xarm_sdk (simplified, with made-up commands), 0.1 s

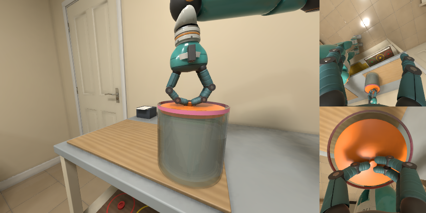R 368 -282 1041, -6 -7 -100, -62 -78 10, 7, tips 0 -14 131, 12 12 133, -12 8 132. L 388 268 1270, 0 0 -100, 100 -8 0, 126, tips 0 75 145, 12 -74 147, -12 -74 147. Base. Head -35 10. Camera 185 -54 1086, 81 -56 -18, -57 -82 0
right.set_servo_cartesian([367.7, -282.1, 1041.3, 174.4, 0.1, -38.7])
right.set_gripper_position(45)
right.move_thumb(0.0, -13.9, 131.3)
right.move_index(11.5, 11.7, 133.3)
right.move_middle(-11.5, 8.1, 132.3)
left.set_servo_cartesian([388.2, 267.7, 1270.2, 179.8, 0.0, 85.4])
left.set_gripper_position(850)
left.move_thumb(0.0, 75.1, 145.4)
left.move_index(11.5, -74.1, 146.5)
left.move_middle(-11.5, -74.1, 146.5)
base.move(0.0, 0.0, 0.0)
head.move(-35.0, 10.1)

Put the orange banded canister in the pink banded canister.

right.set_servo_cartesian([368.3, -282.1, 1040.8, 174.4, 0.0, -38.7])
right.set_gripper_position(0)
right.move_thumb(0.0, 5.1, 118.0)
right.move_index(11.5, -9.3, 115.3)
right.move_middle(-11.5, -6.8, 122.1)
left.set_servo_cartesian([387.6, 268.1, 1270.4, 179.7, 0.1, 85.4])
base.move(-0.1, 0.0, 0.0)
